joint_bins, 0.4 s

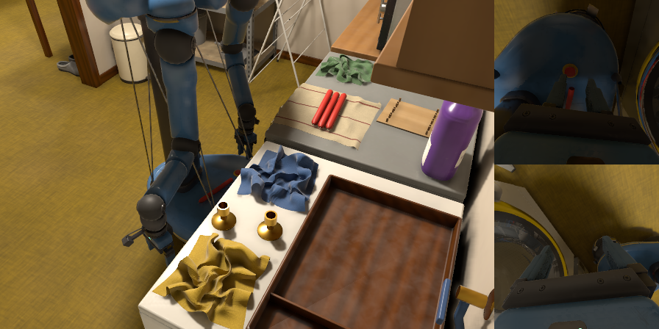R joints 74 -3 106 0 -102 -144, 172 -538 527, 0 0 -100, -94 35 0, 94. L joints -49 -43 104 3 -60 -60, 107 168 383, -1 -6 -100, 96 -29 1, 38. Torso joints 417. Base. Camera 757 -1108 1610, -33 66 -67, 89 45 0

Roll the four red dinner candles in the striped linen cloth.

128 128 128 128 128 128 254 110 137 106 150 155 132 103 128 128 128 128
